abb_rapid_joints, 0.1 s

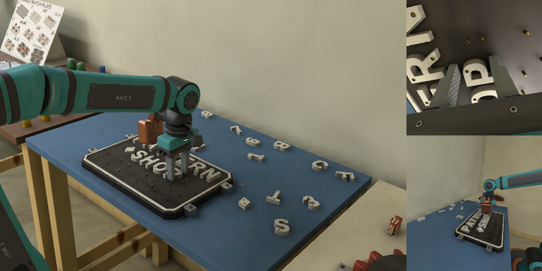R joints 25 -18 123 0 75 -94, 422 -171 34, 0 0 -100, -93 36 0, 41. Camera -516 -557 652, 85 29 -44, 34 -94 4
MoveAbsJ [25.4,-18.2,123.5,0.2,74.6,-94.2], vmax, fine, tool0;
g_MoveTo 40.9;

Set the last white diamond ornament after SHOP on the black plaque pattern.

MoveAbsJ [25.8,-18.5,121.7,0.2,76.6,-94.4], vmax, fine, tool0;
